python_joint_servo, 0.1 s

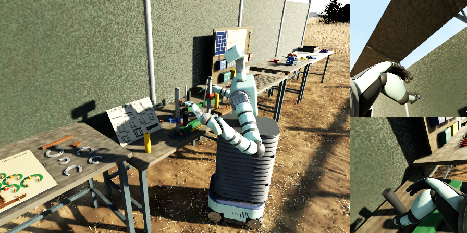R joints -6 44 31 99 29 -51 131, 446 -662 178, 92 0 -40, -7 -98 -16, 62, tips 13 2 104, 20 76 105, 5 77 105. L joints -17 42 64 120 136 -37 -18, 351 510 455, 89 -39 -22, -33 -24 -91, 33, tips 13 -17 104, 20 -62 105, 6 -62 105. Torso joints 201. Base. Camera 125 1536 883, 24 -88 -41, -97 -25 -2
right.servo_j([-0.109, 0.776, 0.540, 1.728, 0.506, -0.891, 2.289])
right.gripper.move(0.062)
right.move_thumb(0.013, 0.002, 0.104)
right.move_index(0.020, 0.076, 0.105)
right.move_middle(0.005, 0.077, 0.105)
left.servo_j([-0.289, 0.741, 1.108, 2.092, 2.379, -0.650, -0.312])
left.gripper.move(0.033)
left.move_thumb(0.013, -0.017, 0.104)
left.move_index(0.020, -0.062, 0.105)
left.move_middle(0.006, -0.062, 0.105)
torso.move(0.201)
base.move(0.000, 0.000, 0.000)

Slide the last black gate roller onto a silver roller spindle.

right.servo_j([0.044, 0.788, 0.488, 1.539, 0.345, -0.850, 2.279])
left.move_thumb(0.013, -0.017, 0.105)
left.move_index(0.020, -0.061, 0.105)
